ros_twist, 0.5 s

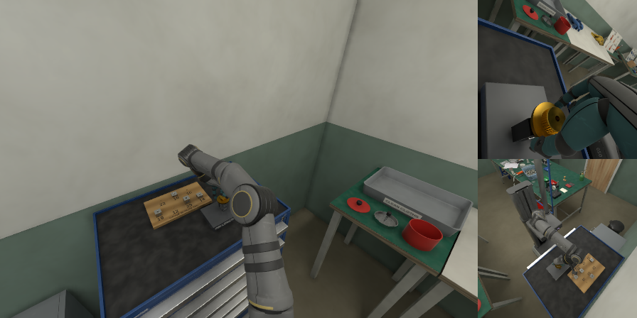R 488 -156 87, 0 0 -100, -74 -67 0, 32, tips 15 8 105, 13 68 106, 6 37 53. Base. Camera 13 106 605, 69 -49 -53, -58 -82 0

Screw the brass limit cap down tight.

twist: {linear: {x: 0.001, y: -0.002, z: 0.002}, angular: {x: -0.01, y: 0.01, z: 2.00}}
gripper: {position: 0.039}
thumb: {thumb_x: -0.004, thumb_y: -0.009, thumb_z: 0.000}
index: {index_x: 0.000, index_y: 0.017, index_z: 0.000}
middle: {middle_x: 0.000, middle_y: -0.001, middle_z: 0.012}
cmd_vel: {linear: {x: 0.000, y: 0.000}, angular: {z: 0.000}}
